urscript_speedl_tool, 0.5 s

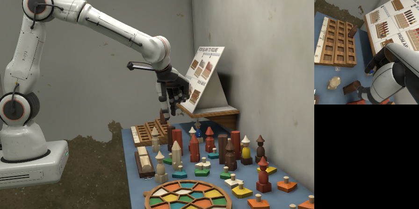R 31 279 1415, 2 100 1, 39 -2 92, 26, tips 22 33 176, 21 100 178, 9 61 105, -14 57 94, -30 55 84. Base. Camera 433, -1 17 99, 100 8 0

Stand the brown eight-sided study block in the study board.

speedl(in_tool([-0.004, -0.009, 0.028, 0.00, 0.01, 0.03]), a=5)
rq_move(206)
set_thumb([0.000, 0.000, 0.000])
set_index([0.000, 0.000, 0.000])
set_middle([0.000, 0.000, 0.000])
set_ring([0.000, 0.000, 0.000])
set_little([0.000, 0.000, 0.000])
set_base([0.000, 0.000, 0.000])
